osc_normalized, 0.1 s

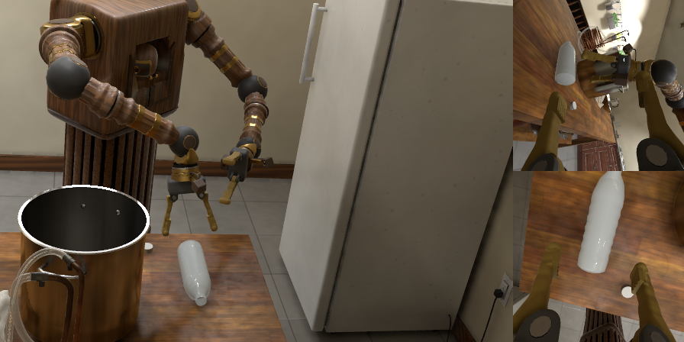R 537 -300 113, 32 -15 -93, -70 -70 -13, 100. L 500 -99 151, 31 -95 -1, -4 -2 100, 100. Camera 1397 -1579 1076, -43 78 -45, 83 54 14

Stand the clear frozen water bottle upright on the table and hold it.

[-0.003, 0.002, -0.007, 0.000, 0.000, 0.000, -1.00, 0.002, -0.003, -0.004, 0.000, 0.000, 0.000, -1.00]
